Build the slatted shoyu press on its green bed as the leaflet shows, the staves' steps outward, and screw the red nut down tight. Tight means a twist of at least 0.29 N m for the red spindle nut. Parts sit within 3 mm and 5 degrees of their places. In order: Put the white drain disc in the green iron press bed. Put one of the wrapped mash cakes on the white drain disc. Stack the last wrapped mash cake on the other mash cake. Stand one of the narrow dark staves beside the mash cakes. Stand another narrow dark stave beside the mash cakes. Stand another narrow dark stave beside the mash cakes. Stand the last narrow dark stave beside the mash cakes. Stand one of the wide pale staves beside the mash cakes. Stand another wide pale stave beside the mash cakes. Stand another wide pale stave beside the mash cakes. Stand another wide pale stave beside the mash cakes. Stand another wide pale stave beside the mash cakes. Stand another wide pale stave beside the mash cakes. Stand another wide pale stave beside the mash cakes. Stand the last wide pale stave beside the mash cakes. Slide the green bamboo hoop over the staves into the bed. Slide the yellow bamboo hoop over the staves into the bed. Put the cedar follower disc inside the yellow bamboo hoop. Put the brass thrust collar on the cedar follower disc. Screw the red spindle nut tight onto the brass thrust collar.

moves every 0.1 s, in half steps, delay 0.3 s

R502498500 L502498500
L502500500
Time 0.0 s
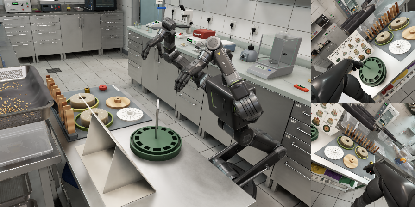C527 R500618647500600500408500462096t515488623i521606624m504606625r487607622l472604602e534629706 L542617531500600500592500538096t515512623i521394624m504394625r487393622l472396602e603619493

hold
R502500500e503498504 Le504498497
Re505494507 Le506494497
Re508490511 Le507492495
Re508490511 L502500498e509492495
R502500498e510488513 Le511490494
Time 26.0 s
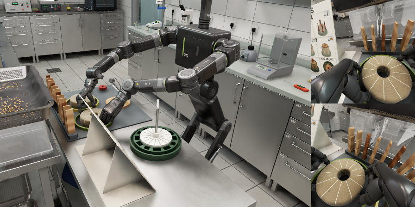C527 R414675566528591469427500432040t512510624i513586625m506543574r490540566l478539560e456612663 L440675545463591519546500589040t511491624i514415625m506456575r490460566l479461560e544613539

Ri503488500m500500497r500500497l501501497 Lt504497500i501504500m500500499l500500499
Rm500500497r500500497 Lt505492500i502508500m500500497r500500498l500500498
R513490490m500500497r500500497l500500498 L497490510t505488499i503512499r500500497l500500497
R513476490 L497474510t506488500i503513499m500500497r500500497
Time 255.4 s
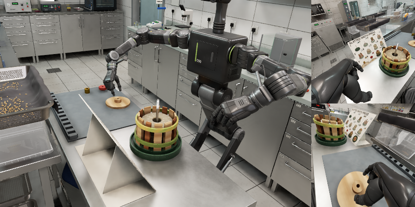C527 R447664612535593486463500407042t515508624i515586625m506543574r490540566l478540559e483596700 L564613445490591541597500523043t515493624i515413625m506456574r490460566l478461560e641588486

R504544497t500498500i500501500m500500501r500500501
R500532500
R500516500
hold
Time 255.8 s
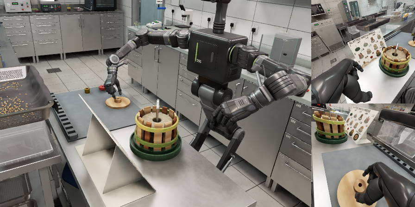C527 R449671611536592486464500407034t515514624i515582625m506544574r490540566l478540559e482599698 L564613445490591541597500523043t515493624i515413625m506456574r490460566l478461560e641588486

hold
hold
hold
R500498502t500503500i500497500
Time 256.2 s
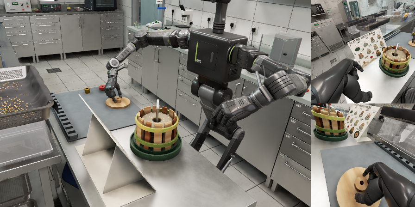C527 R449676611535593486464500407036t515512624i515582625m506543575r490540566l478540559e482601696 L564613445490591541597500523043t515493624i515413625m506456574r490460566l478461560e641588486

Rt500505500i500495500
Ri500495500
Rt500504500i500495500
Rt500504500i500495500
Ri500495500
Rt500504500i500495500
Rt501500500i500499500
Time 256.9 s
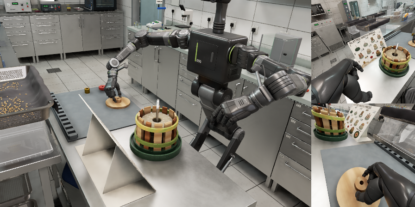C527 R449675611535593486464500407029t515517624i515577625m506543575r490540566l478540559e482600696 L564613445490591541597500523043t515493624i515413625m506456574r490460566l478461560e641588486

Rt501508499i501491499m500500498r500500499
Rt501516497i502484496m500500497r500500497l501500498
R500496502t501522495i502478494m500500497
R500480502m500500497r500500497l501500497
R502458498t502523494i503479494m500500497r500500497
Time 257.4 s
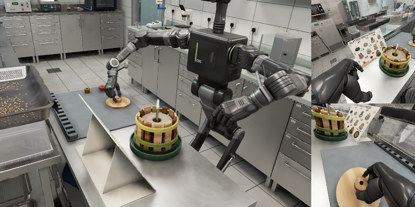C527 R448675611535593486464500407024t515520624i515573626m506543573r490540566l478540559e482600696 L564613445490591541597500523043t515493624i515413625m506456574r490460566l478461560e641588486

R508424487m500500497r500500497l500500498
R517402473m500500497r500500497l500500498
R533400443
R549416415t502521495m500500497r500501497l500501498e480482474
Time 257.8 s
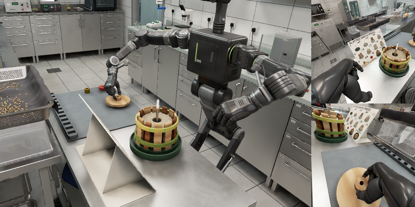C527 R449670610535593486464500407022t514521624i515572625m506543569r490540562l479540556e482599697 L564613445490591541597500523043t515493624i515413625m506456574r490460566l478461560e641588486

R560428395e470482458
R560432393t503522495m500500497r500501498l500501498
R560434393
R560432393m500501498r500501498l500501498
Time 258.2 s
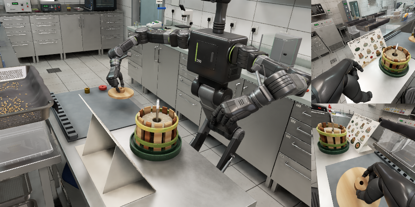C527 R456652598535593487464500407022t514521624i516572625m506543566r490541559l479540553e481595697 L564612445490591541597500523043t515493624i515413625m506456574r490460566l478461560e641588486

R560432393
R560432395
R560432395r499501499e470470403
R560432395e476462396
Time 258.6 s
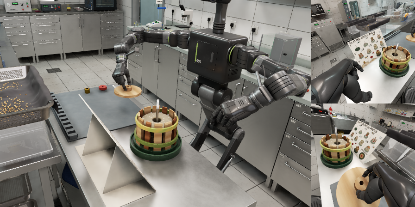C527 R468639576535593487464500407022t514521624i516572625m506544563r490542556l478541551e474592685 L564613445490591541597500523043t515493624i515413625m506456574r490460566l478461560e641588486

R560432395e483460393
R562436395e491462390
R562436393e500460383
R564444390e509462378
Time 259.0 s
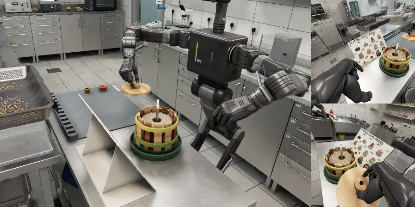C527 R481626554535593487464500407023t515521624i516572625m506544563r490542556l478542551e468586665 L564613445490591541597500523043t515493624i515413625m506456574r490460566l478461560e641588486

R564454390e519468376
R565464388e529472375
R562474391e536478384
R557486401
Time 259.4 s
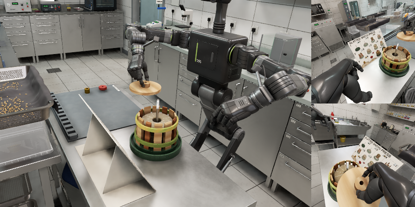C527 R494615532535593487464501407023t515521624i516572625m506544563r490542555l478542551e469579642 L564613445490591541597500523043t515493624i515413625m506456574r490460566l478461560e641588486

R539504434
R518520469
R501518496
hold
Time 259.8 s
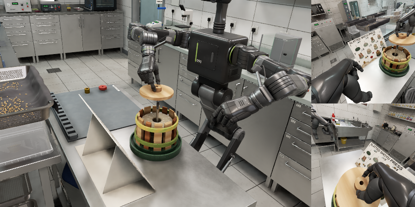C527 R507611510536593487465501406023t515521624i516572625m506544563r490542555l478542551e476574619 L564613445490591541597500523043t515493624i515413625m506456574r490460566l478461560e641588486

Rt504522494m500501500r500501500
hold
hold
hold
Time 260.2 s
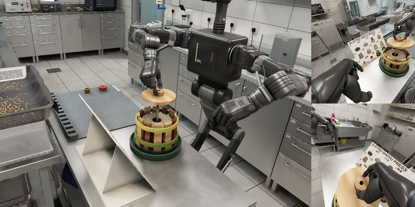C527 R508614508535593487464500407023t515521624i516572625m506544563r490543555l478542551e478576614 L564613445490591541597500523043t515493624i515413625m506456574r490460566l478461560e641588486

hold
hold
hold
R499496506
hold
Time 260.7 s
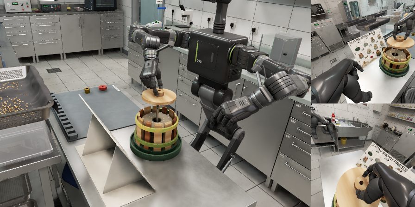C527 R508614508535593487464500407023t516521624i516572625m506545563r490543556l478542551e478576614 L564613445490590541597500523043t515493624i515413625m506456574r490460566l478461560e641588486

hold
hold
hold
R498498502
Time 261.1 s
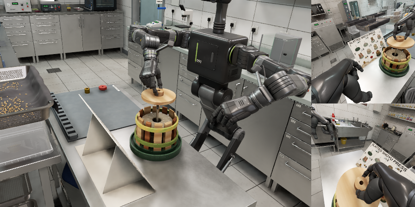C527 R508614508535593486464500407023t516521624i516572625m506545563r490543556l478542551e477576615 L564613445490591541597500523043t515493624i515413625m506456574r490460566l478461560e641588486

R498502502
R498506502
R498508502
R498508502
R500508502
R500508502
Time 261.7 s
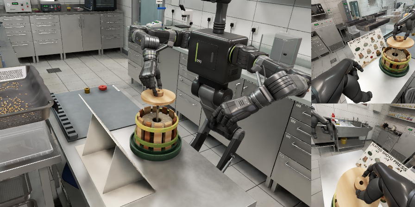C527 R507615508535593487464500407023t516521624i516572625m506545563r490543556l478542551e477576615 L564613445490591541597500523043t515493624i515413625m506456574r490460566l478461560e641588486

R501508504
R501506504
hold
R501500504
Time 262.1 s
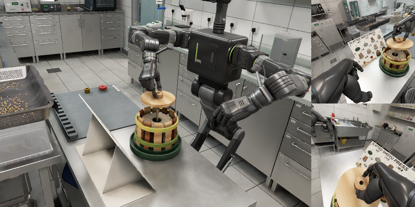C527 R507617508535593486464500407023t516521624i516572625m506545563r490543556l478542551e477578614 L564613445490591541597500523043t515493624i515413625m506456574r490460566l478461560e641588486

hold
hold
hold
R501508504
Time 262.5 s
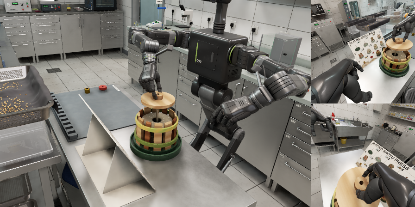C527 R507618508535593486464500407023t516521624i516572625m506545563r490543556l478542551e477578615 L564613445490591541597500523043t515493624i515413625m506456574r490460566l478461560e641588486

R501524504
R501548504e499520496
R500562502e497528496
R500572502e500532498
R501570504
